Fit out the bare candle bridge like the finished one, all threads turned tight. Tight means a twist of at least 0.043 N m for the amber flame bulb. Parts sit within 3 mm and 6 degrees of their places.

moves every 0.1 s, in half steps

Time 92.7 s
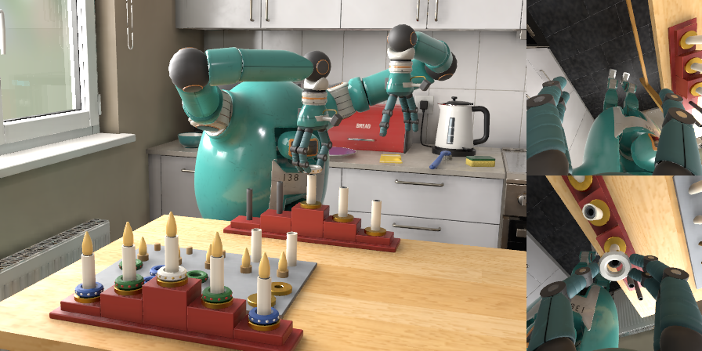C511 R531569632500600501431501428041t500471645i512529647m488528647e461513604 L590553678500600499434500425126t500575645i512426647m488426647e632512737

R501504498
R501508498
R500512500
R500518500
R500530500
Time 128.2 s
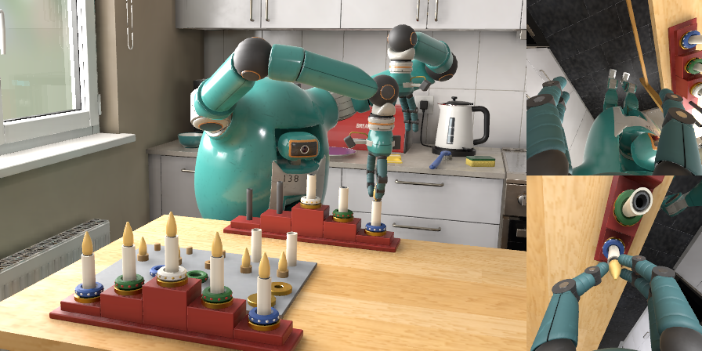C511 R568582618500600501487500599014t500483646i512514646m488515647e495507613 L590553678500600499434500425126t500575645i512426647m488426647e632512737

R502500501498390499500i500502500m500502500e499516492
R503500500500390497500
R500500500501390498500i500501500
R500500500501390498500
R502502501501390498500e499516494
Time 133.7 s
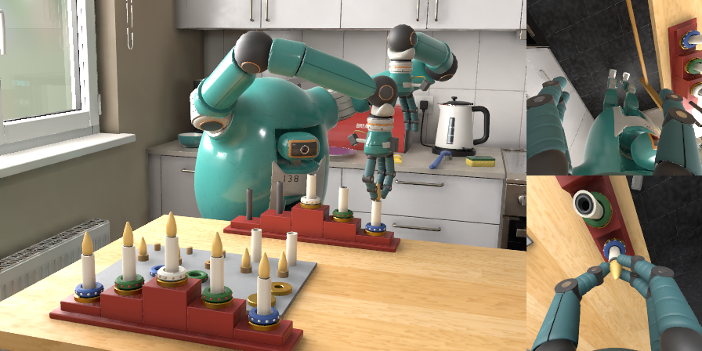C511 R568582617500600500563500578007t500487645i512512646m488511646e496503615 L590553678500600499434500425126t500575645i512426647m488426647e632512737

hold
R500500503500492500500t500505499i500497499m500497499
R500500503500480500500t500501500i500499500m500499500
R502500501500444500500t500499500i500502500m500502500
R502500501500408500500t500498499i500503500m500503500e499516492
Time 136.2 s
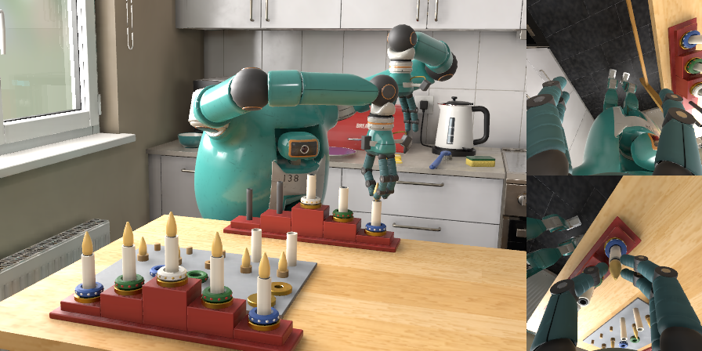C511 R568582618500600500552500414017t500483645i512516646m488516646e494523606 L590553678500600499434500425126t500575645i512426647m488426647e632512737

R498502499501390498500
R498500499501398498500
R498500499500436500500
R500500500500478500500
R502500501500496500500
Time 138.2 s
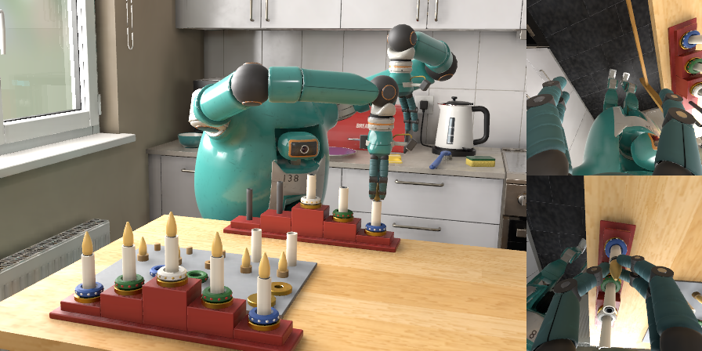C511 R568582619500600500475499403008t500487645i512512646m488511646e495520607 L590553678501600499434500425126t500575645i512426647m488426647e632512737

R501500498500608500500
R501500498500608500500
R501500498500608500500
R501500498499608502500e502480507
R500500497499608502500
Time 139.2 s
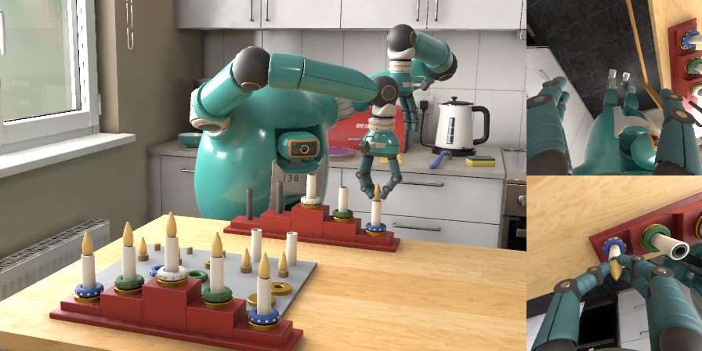C511 R569583618500600500426500567008t500487645i512512646m488511647e495511611 L590553678501600499434500425126t500575645i512426647m488426647e632512737

R498500499500608503500
R497500500500608503500
R497500500499608502500
R499500502499608502500
R499500502500608500500e504472515
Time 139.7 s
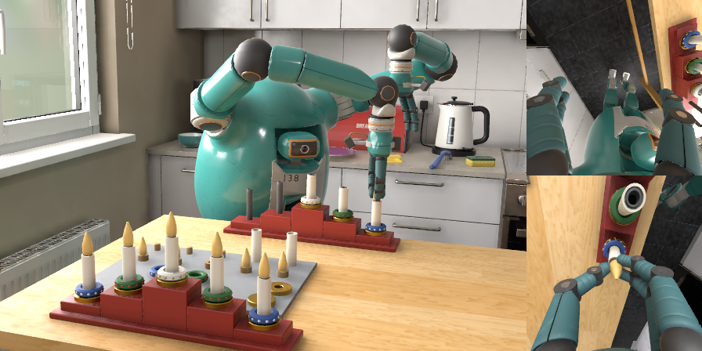C511 R568583617500600500519500598008t500487645i512512646m488511646e496507613 L590553678500600499434500425126t500575645i512426647m488426647e632512737

R498500503500600500500
R499500502500562500500
R500500503500522500500
hold
hold
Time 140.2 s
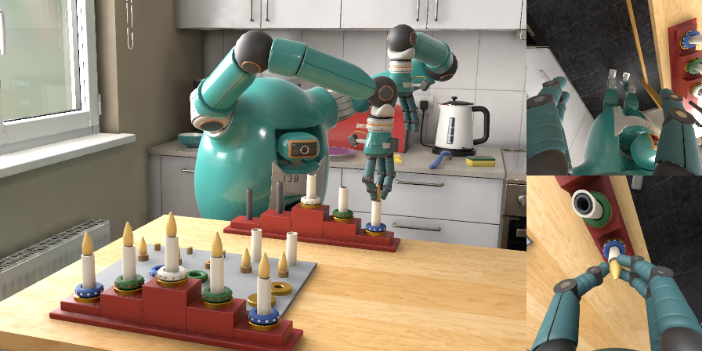C511 R568583617501600500563500578007t500487645i512512646m488511646e496503615 L590553678500600499434500425126t500575645i512426647m488426647e632513737

R502500501500492500500t500506498i500496499m500496498
R502500501500480500500t500502499i500499499m500499499
R502500501500444500500t500499500i500501500m500501500
R500500500500408500500t500498500i500502500m500503500
R500500500501394498500t500497500i500503500m500504500
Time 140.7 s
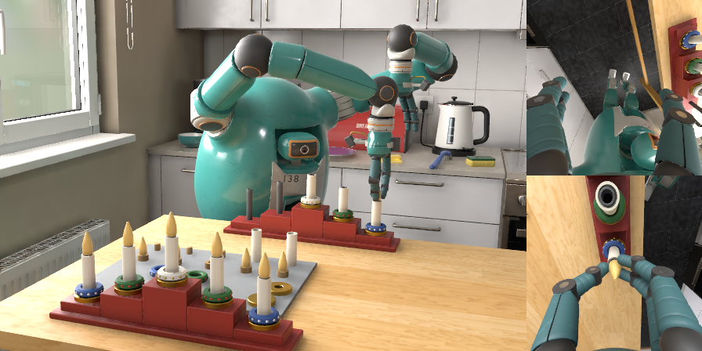C511 R568583618500600500527500596011t500484645i512513646m488512646e496506614 L590553678500600499434500425126t500575645i512426647m488426647e632513737

R503500500501392498500i500503500m500503500
R503500500500390500500
R503500500500390500500m500502500e500518493
R500500500501390498500i500501500
R500498500500390497500i500501500
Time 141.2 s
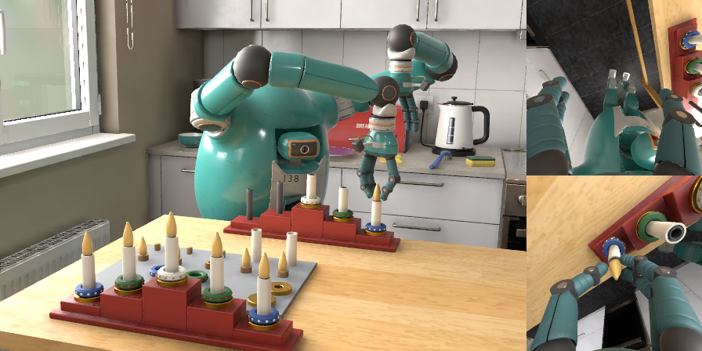C511 R569582618500600500431500572016t500482645i512516646m488516646e495511611 L590553678500600499434500425126t500575645i512426647m488426647e632512737

R502502501500390497500
R502500501501390498500
R500500503500392500500e501512496
R499500502500392500500
R500500503501390498500
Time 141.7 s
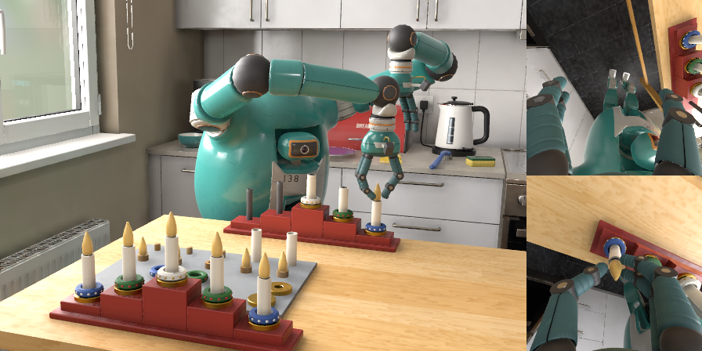C511 R569582618499600500403500477017t500482645i512516646m488516646e495516609 L590554678500600499434500425126t500575645i512426647m488426647e632513737

R499500502501390498500
R499500502500390497500e498510496
R498500499500390497500
R497500500501390498500
R497502500500390500500
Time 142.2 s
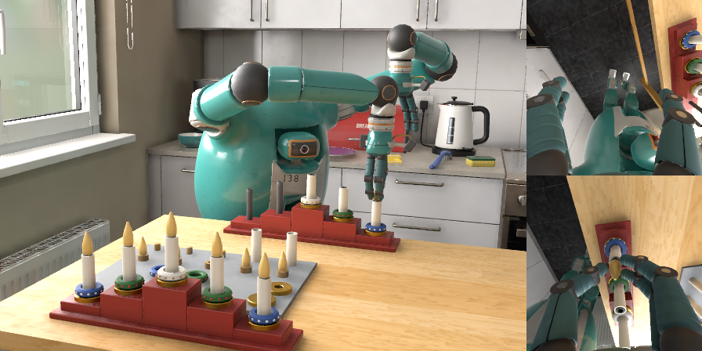C511 R568583618500600500471500404017t500482645i512516646m488516646e494521607 L590553678500600499434500425126t500575645i512426647m488426647e632512737

R500500500500390500500
R499500502501390498500e500508497
R498500499501392498500
R497500498500390497500
R498500499501390498500
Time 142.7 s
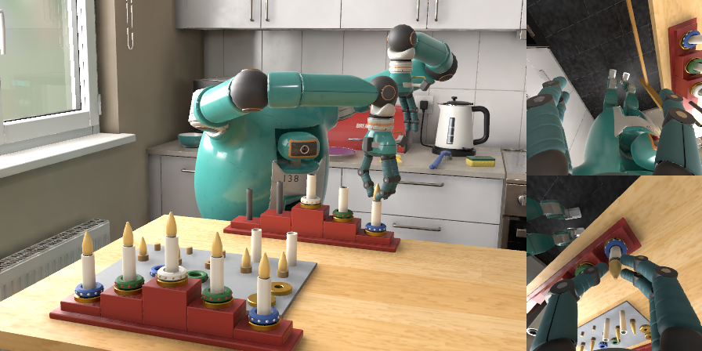C511 R568583618500600500568500427017t500482645i512516646m488516646e494524606 L590553678500600499434500425126t500575645i512426647m488426647e632512737

R498500499500398500500
R500500500500436500500
R500500500500478500500
hold
hold
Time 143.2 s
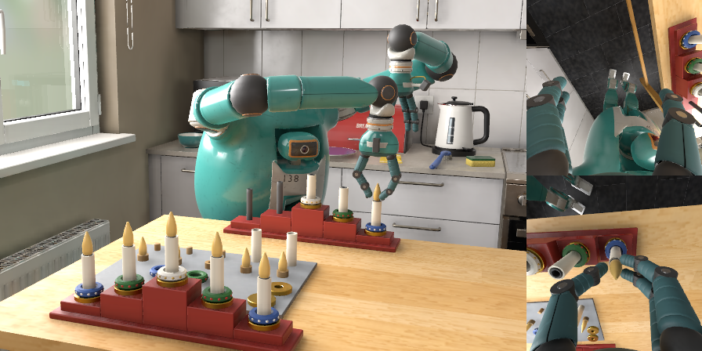C511 R568583618500600500595500468017t500482645i512516646m488516646e494526605 L590553678500600499434500425126t500575645i512426647m488426647e632512737

R500500500500504500500t500505500i500496500m500496500
R500500500500510500500
R500500500500518500500t500505500i500496500m500496500
R502500501500530500500t500499500i500499500m500496500
R502500501500560500500t500499500i500501500m500495500e502486504
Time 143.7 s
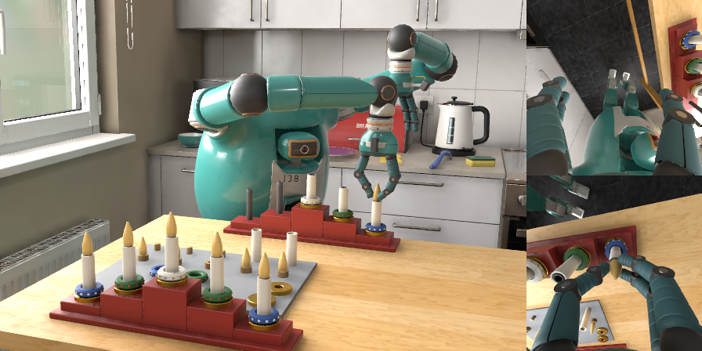C511 R568583618500600500589500454010t500486646i512514647m488513647e494526605 L590553678500600499434500425126t500575645i512426647m488426647e632512737

R502500501499588502500t500502499i500499500m500499500
R502500501499602502500t500508498i500496499m500498499
R502500501500606500500t500512496i500493498m500496498
R502500501500606500500t500513494i500491496m500492496
R503500500499604502500t500512495i500492497
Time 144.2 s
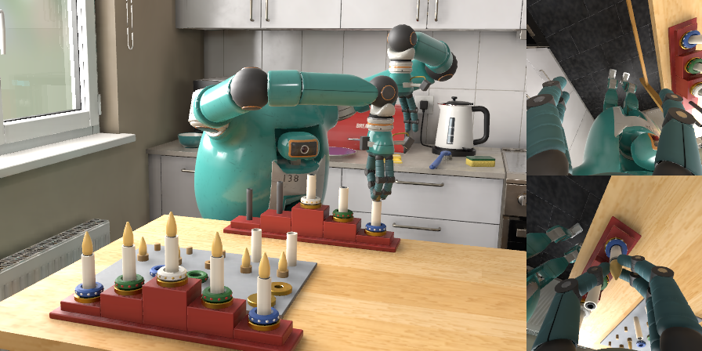C511 R568583619500600500517500401008t500487645i512512646m488512646e494522606 L590553678500600499434500425126t500575645i512426647m488426647e632512737

R504500498499604502500t500512495i500491497m500491497e502482507
R502500497500606500500m500492497
R502500497500606500500
R502500497499606502500
R501500498499606502500
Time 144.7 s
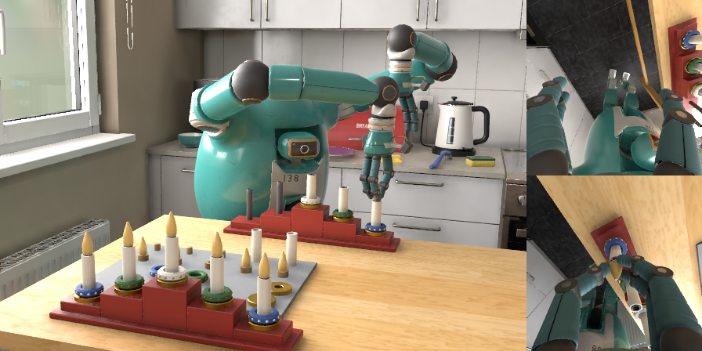C511 R569583618500600500426500433007t500487645i512512646m488511646e495519608 L590553678500600499434500425126t500575645i512426647m488426647e632512737

R500500497500606500500e501482506
R500500497500606500500
R500500497500606503500
R500500497500604503500
R498500499499604502500
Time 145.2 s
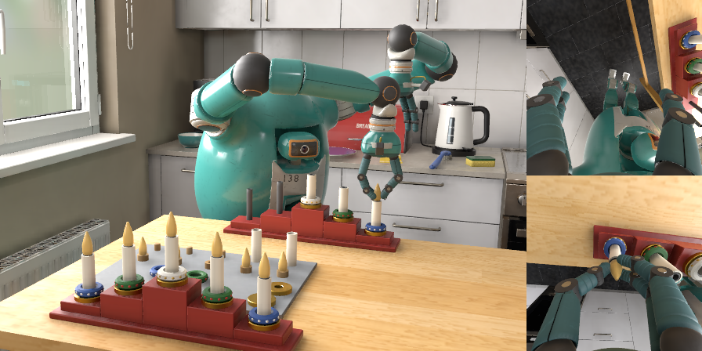C511 R569583618500600500403500526007t500488645i512512646m488511646e495515609 L590553678500600499434500425126t500575645i512426647m488426647e632512737

R498500499500606500500e498478509
R498500499500606500500
R497500500499606502500
R497500500500604503500
R497500500502594501500
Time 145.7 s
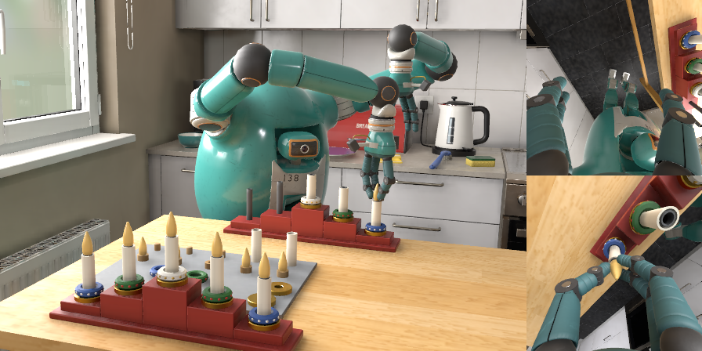C511 R568583617500600500460500592007t500487645i512512646m488511646e495510612 L590553678500600499434500425126t500575645i512426647m488426647e632512737

R499500502500586500500
R499500502499576502500t500510496i500493497m500493497
R499500502499566502500t500508497i500494498m500495498e504482511
R499500502500556500500t500509497m500494498
R499500502500548500500t500508497
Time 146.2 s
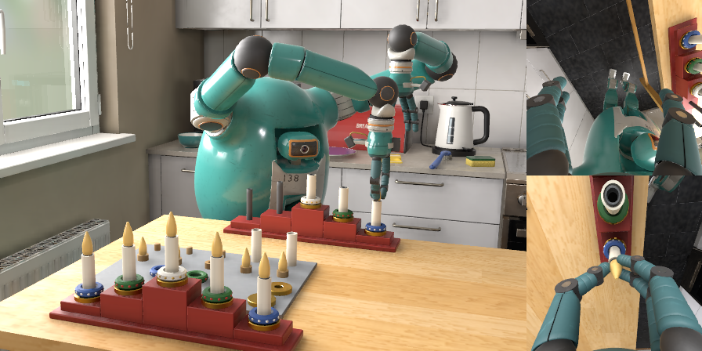C511 R568583617500600500537500593007t500487646i512512646m488511646e496505614 L590554678500600500434500425126t500575645i512426647m488426647e632512737

R499500502502538501500t500509496
R500500503502528501500
R500500503500516500500m500493497
Rt500511496m500492497
Rt500512495i500494497
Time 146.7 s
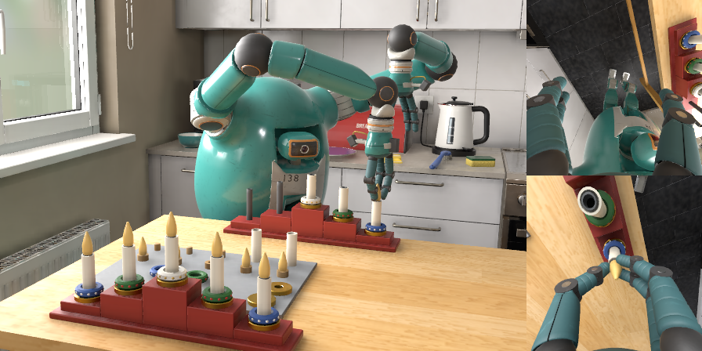C511 R568583617500600500557500582007t500487645i512511646m488511646e496504615 L590553678500600499434500425126t500575645i512426647m488426647e632512737

R502500501500500500500m500491496
Rt500514494i500492497m500490496
R502500501500502500500t500515493i500492496m500489495
R500500503500506500500i500491496
R500500503500518500500
R500500503500532500500
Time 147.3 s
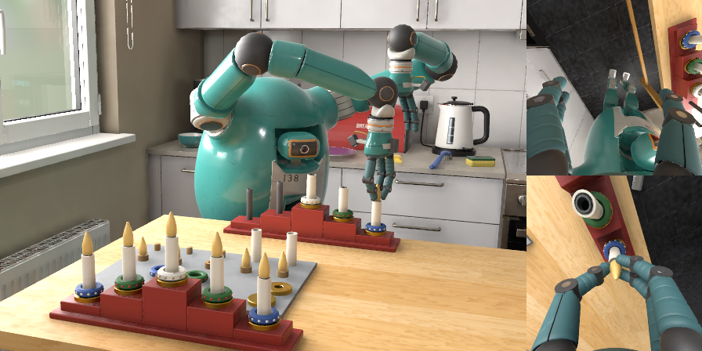C511 R568583617500600500565500576006t500487645i512510646m488511646e496504615 L590553678500600499434500425126t500575645i512426647m488426647e632512737

R500500503500534500500
R500500503500528500500
R500500503500524500500
R502500501500520500500
hold
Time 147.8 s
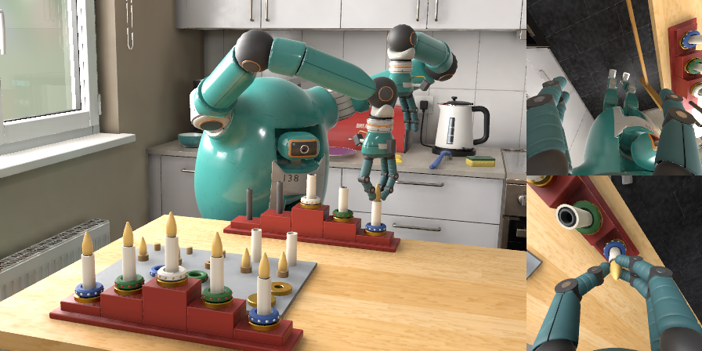C511 R568583618500600500581500559006t500487645i512510645m488512646e496502616 L590553678500600499434500425126t500575645i512426647m488426647e632512737

Ri500493497m500488495
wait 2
R502496501t500508497i500497499m500494498
R502492501t500501500i500499500m500499500
R502476501t500498500i500501500m500501500
R500458500t500497500i500503500m500502500
R488442496500492500500t500497499i500504499m500504499
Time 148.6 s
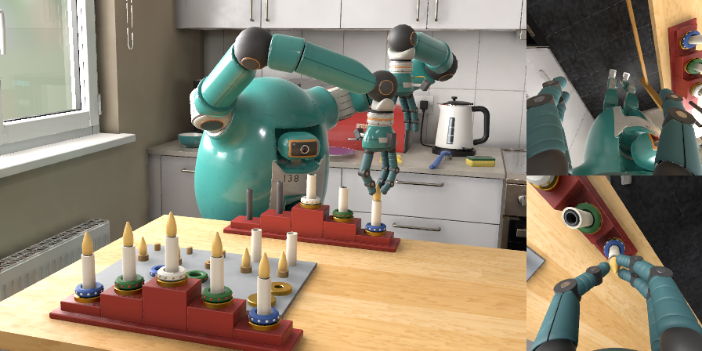C511 R568578618501600500581500558009t500485646i512511646m488513646e495500617 L590553678500600499434500425126t500575645i512426647m488426647e632512737

R472442491502480501500t500492500i500509500m500508500
R445452484500462500500t500490500i500512501m500511500
R420470477500444500500
R400486470500432500500t500495500i500507501e400498477
R388496469500424500500e386506479
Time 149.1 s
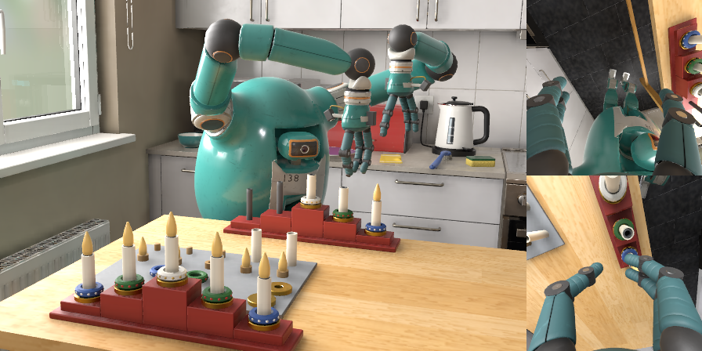C511 R554567614500600500557500582030t500475646i512522646m488523646e476497613 L590554678500600499434500425126t500575645i512426647m488426647e632512737

R384500468500420500500e383518482
R384502468500420500500e386526489
R384504468500420500500e386528499
R387506467500418500500e390530507
R387506467499418502500e392532517
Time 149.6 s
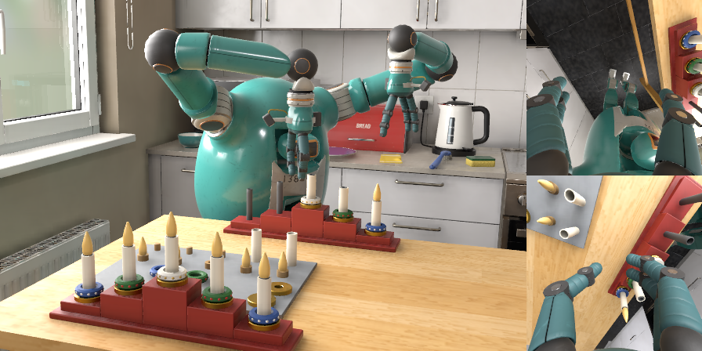C511 R518568604501600500477500597034t500474646i512525647m488525646e444504611 L590554678500600499434500425126t500575645i512426647m488426647e632513737

R386506469499420502500
R386508469502420501500
R387510467502420501500
R387512467500418500500
R386514469500418500500
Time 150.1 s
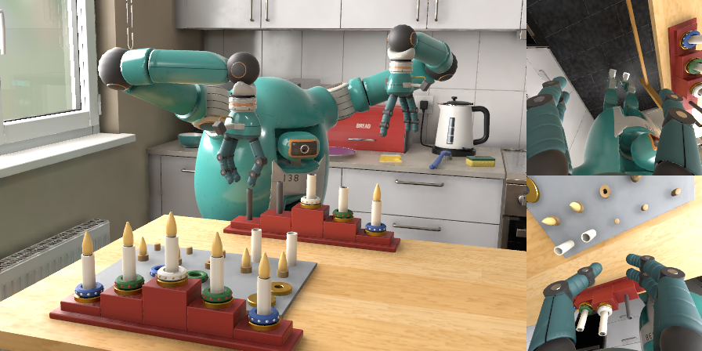C511 R487571595501600500416500554034t500474646i512525647m488525646e416514621 L590554678500600499434500425126t500575645i512426647m488426647e632512737

R386518469500420500500
R388520469497420500500
R390526470499420502500e446534552
R392532471500422500500
R399540471500428500500
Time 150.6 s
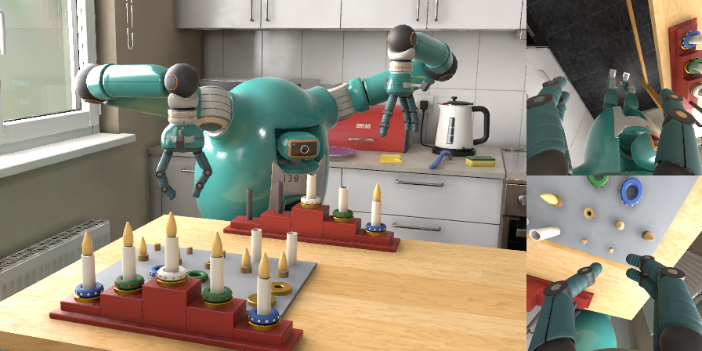C511 R456577587500600500402501483034t500474646i512525647m488525646e399524636 L590554678500600500434500425126t500575645i512426647m488426647e632513737

R408546473499434502500
R428554479499446502500
R448558486500462500500e488512516
R472552491500478500500e494510508
R489540494
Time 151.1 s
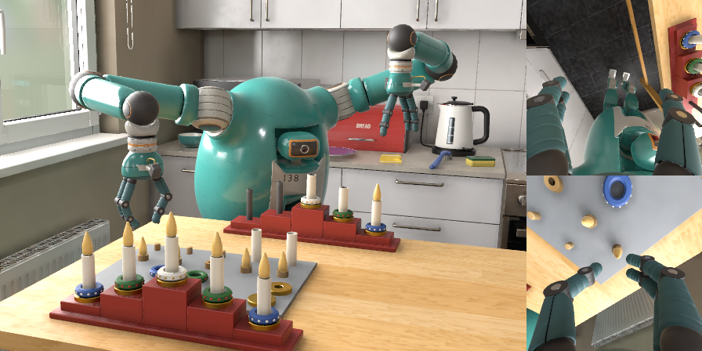C511 R438592582500600500418500443034t500474646i512525647m488525646e395527642 L590553678500600499434500425126t500575645i512426647m488426647e632512737

R497522500499498502500
R500504500
hold
hold
R503510500t500505500i500496500m500496500
